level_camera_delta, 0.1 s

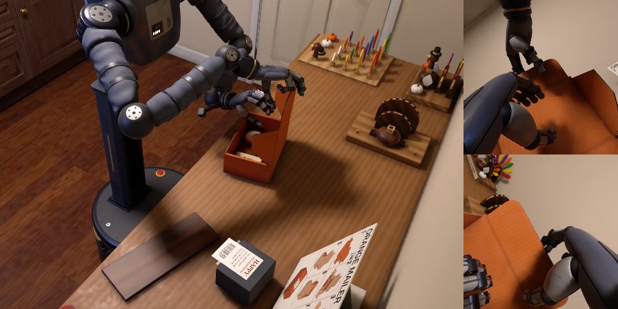R 210 832 1147, 48 85 -22, 87 -42 26, 74, tips 15 2 124, 23 92 125, 6 91 125, -10 40 66, -21 39 60. L 155 938 1181, 74 31 -59, -25 95 19, 54, tips 15 -12 124, 21 -81 125, 4 -81 125, -12 -82 122, -28 -84 110. Base. Camera 1118, 4 68 73, 100 -6 0

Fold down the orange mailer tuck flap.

R500500500500500500499t500501500i500500500m500500500r500500499l500500500 L500500500t500500500i500500500m500500500r500501500l500500500 B500500500
